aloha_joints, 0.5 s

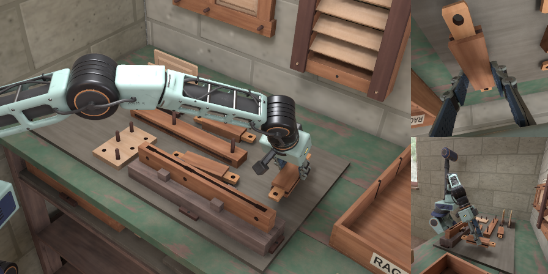R joints 71 65 8 45 21 54 -65, 425 -664 83, 49 -12 -86, 23 97 0, 44. Torso joints 312. Base. Camera -476 -742 878, 74 25 -62, 33 -94 2
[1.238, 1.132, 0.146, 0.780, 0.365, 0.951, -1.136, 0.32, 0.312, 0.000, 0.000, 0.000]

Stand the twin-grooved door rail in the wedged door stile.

[1.235, 1.130, 0.137, 0.777, 0.373, 0.955, -1.137, 0.25, 0.352, 0.000, 0.000, 0.001]
